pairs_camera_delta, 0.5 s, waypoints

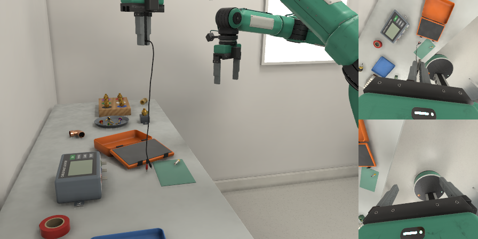R 172 -149 1219, 1 96 28, 65 -22 73, 110. L -96 -210 900, -1 96 28, 69 -20 69, 8. Camera 441, 0 -96 -28

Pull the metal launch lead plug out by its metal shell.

R: position x=+0 y=+0 z=+0 rotation rx=+0.0 ry=+0.0 rz=+0.1 | L: position x=-1 y=+0 z=+0 grip=-8
